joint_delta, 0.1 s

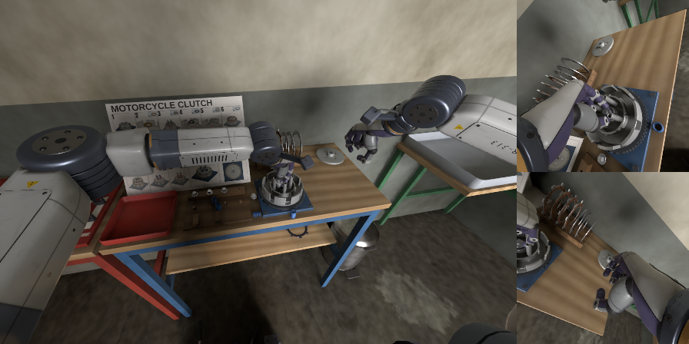R joints 121 80 -106 116 -101 71 -142, 510 -372 993, 0 0 -100, 100 0 0, 15, tips 17 26 106, 18 68 108, 6 43 74, -9 40 66, -21 39 59. L joints 97 4 -97 87 71 -57 48, 534 -167 903, 0 0 -100, -72 69 0, 5, tips 10 -32 125, 20 -60 126, 7 -44 70, -10 -41 61, -22 -41 56. Torso joints 587. Base. Camera 133 -15 1307, 75 -13 -65, -18 -98 0

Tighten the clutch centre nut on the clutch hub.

Rt500500500i500500500m500500500r500500499l500500500 L500500500499500500499495t500486497i502514496m500500499r500500500l501500499 B500500500
